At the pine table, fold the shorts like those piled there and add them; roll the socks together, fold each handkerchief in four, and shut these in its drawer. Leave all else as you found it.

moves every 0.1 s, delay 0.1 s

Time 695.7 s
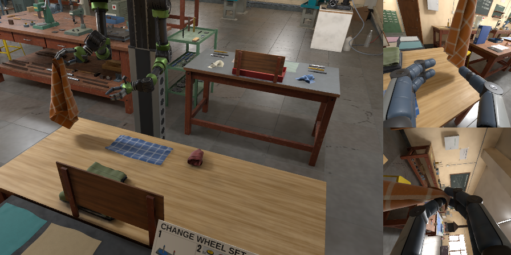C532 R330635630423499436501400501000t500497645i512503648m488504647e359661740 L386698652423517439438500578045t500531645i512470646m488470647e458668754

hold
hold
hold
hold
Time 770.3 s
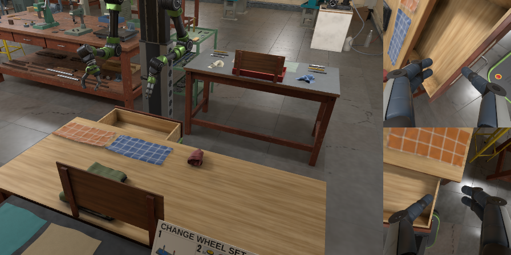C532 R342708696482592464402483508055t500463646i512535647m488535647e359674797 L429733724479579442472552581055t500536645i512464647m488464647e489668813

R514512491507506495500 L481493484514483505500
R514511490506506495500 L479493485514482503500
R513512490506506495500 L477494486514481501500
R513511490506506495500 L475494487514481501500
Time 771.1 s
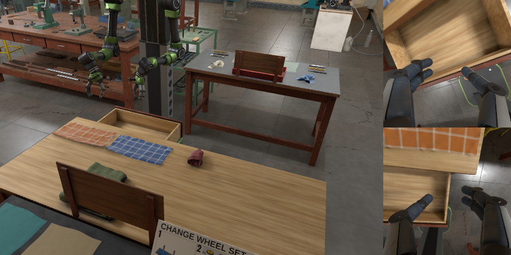C532 R352717689489598483403493522055t500463646i512535647m488535647e359671786 L413730714495594466434522572055t500536645i512464647m488464647e476676789

R514512491506506495500 L467495492514482502500
R513512491506506495500 L466495493513482502500
R513511491506506496500 L465495494513482501500
R512510492506506496500 L466495495512483501500
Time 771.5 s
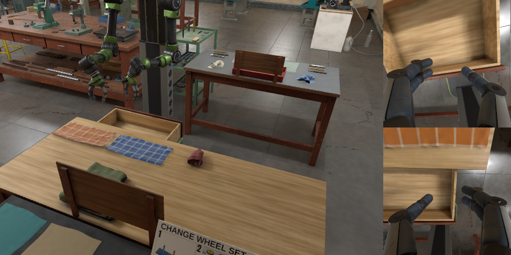C532 R356722685494599491404497528055t500463646i512535647m488535647e359668780 L401728711499598481419510558055t500536645i512464647m488464647e468677778

R511509493505505496500 L469496496511484501500
R509508494504504497500 L473497497509487501500
R508506495503504497500 L478498497508489501500
R506505496503503498500 L482498499506492501500
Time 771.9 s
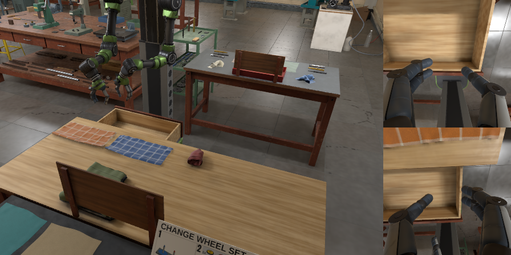C532 R360726683498600498406499534055t500463646i512535647m488535647e359666775 L390727710501600494410503543055t500536645i512464647m488464647e461676770

R504503498502502498500 L487498500504494501500
R503501499501501499500 L493498500
L497499500
R501500501
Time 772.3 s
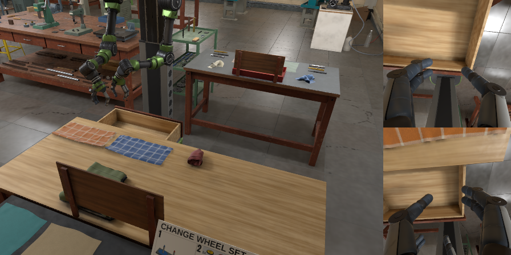C532 R361727682500600500407500536055t500463646i512535647m488535647e358665773 L386727710501600499407501537055t500536645i512464647m488464647e459676768

hold
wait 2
B502500500
B508499500
B517498500
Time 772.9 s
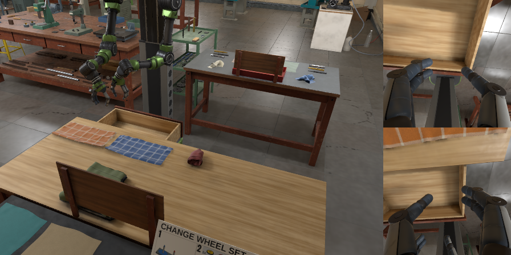C532 R361727681500600500407500536055t500463646i512535647m488535647e358665772 L386727709500600499407501537055t500536645i512464647m488464647e459676767

B527498500
L499501498501500500500 B535498500
B541497500
B546496500
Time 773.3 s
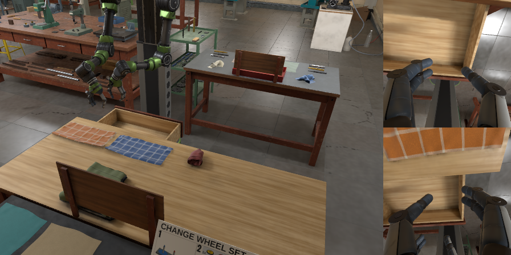C532 R356727670500600500407500536055t500463646i512535647m488535647e351665759 L380727698500600499407500537055t500536645i512464647m488464647e452676754

B550496500
L500499502 B552496500
B553495500
B552495500
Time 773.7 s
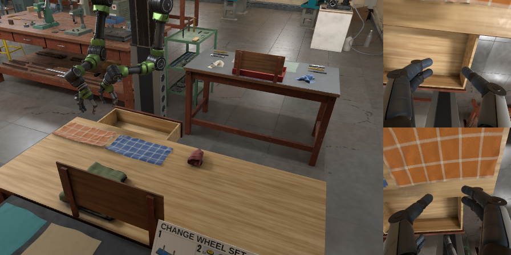C532 R346727649500600500407500536055t500463646i512535647m488535647e341665739 L370727677500600500407500537055t500536645i512464647m488464647e442676733

B549496500
B545497500
B539497500
B532497500
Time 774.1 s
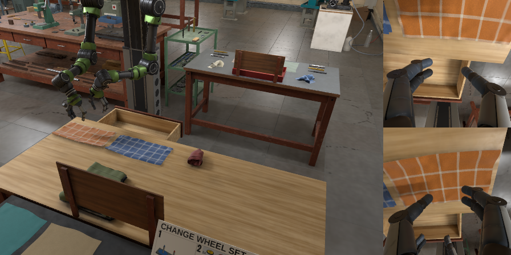C532 R336727630500600500407500536055t500463646i512535647m488535647e333665721 L361727658500600500407500537055t500536645i512464647m488464647e434676715

B524498500
B516499500
hold
hold
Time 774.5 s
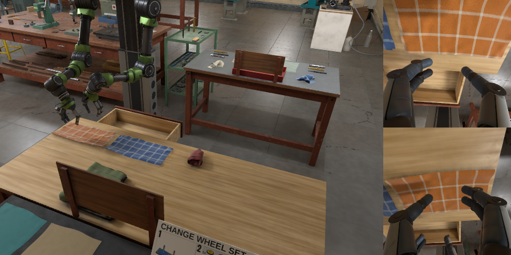C532 R332727622500600500407500536055t500463646i512535647m488535647e330665714 L357727650500600500407500537055t500536645i512464647m488464647e431676709

hold
hold
hold
hold
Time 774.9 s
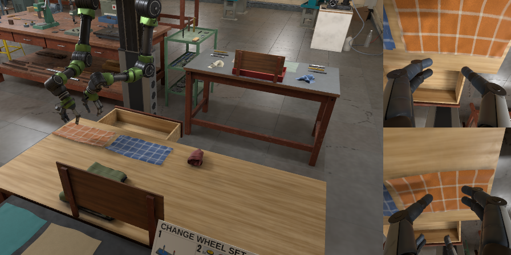C532 R333727623500600500407500536055t500463646i512535647m488535647e330665714 L357727651500600500407500537055t500536645i512464647m488464647e430676709

R501502499 L498502499
R503504500 L497504500
R505507500 L494507500
R507511498 L491510499
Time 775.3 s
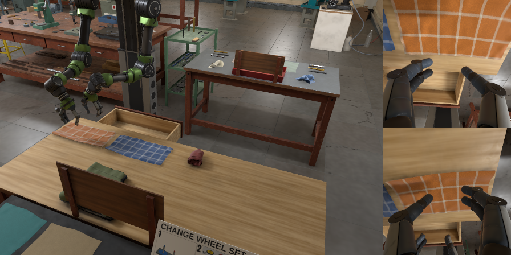C532 R333728622500600500407500536055t500463646i512535647m488535647e330665713 L356728650500600500407500537055t500536645i512464647m488464647e430676708

R508515496 L489513498
R508518495 L488516497500500501500
R507519496500500499500 L488518497
R507519497 L489519497
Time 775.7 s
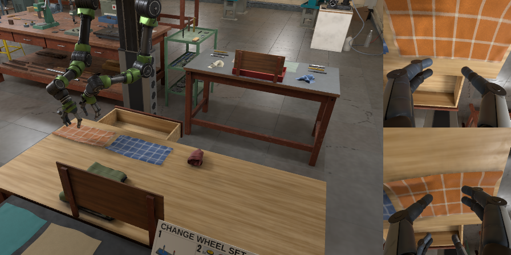C532 R336734620500600500407500536055t500463646i512535647m488535647e330663711 L352733649500600500407500537055t500536645i512464647m488464647e427675706

R506520498 L491520499
R505520498 L493521499500499501500
R503520499499500500500 L495521500
R502521501 L498522500
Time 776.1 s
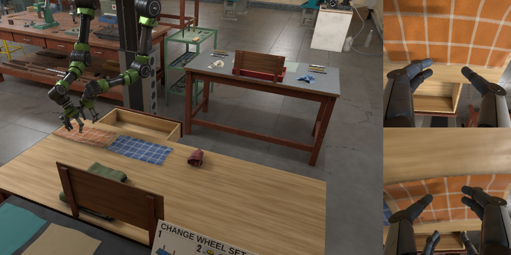C532 R338741619501600501407501536055t500463646i512535647m488535647e331661708 L349740648499600500407499537055t500536645i512464647m488464647e425674704

R501521501 L499522501
R500521501 L500522501
R500519501 L500521501
R500517501 L501518501
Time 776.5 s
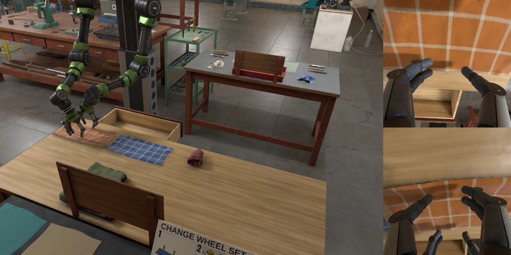C532 R338749619501600500407501536055t500463646i512535647m488535647e330659704 L349748648499600500407499536055t500536645i512464647m488464647e424674703

R500513501 L500514501
R500510501 L500510501
hold
L501502501
